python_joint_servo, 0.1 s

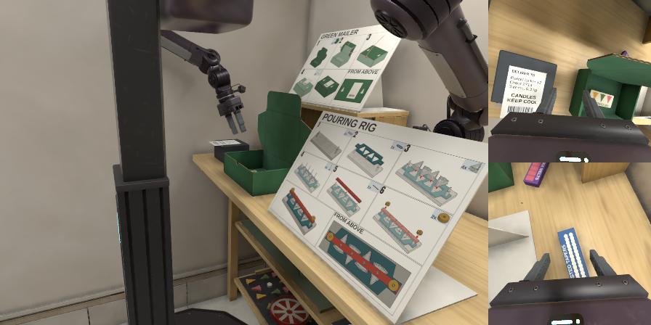R joints 35 47 -60 62 -55 7 -170, 477 -267 69, 9 50 -86, 98 -20 -1, 78. L joints -53 56 17 116 -43 -17 -91, 292 336 141, 30 -26 -92, 15 -94 31, 50. Torso joints 933. Base. Camera -178 -745 357, 40 87 -28, 91 -41 3
right.servo_j([0.609, 0.821, -1.049, 1.086, -0.953, 0.127, -2.962])
right.gripper.move(0.078)
left.servo_j([-0.925, 0.970, 0.292, 2.030, -0.750, -0.305, -1.590])
left.gripper.move(0.050)
torso.move(0.933)
base.move(0.000, 0.000, 0.000)

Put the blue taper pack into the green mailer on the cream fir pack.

right.servo_j([0.636, 0.816, -1.108, 1.064, -0.925, 0.140, -2.956])
left.servo_j([-0.928, 0.970, 0.297, 2.032, -0.752, -0.305, -1.589])
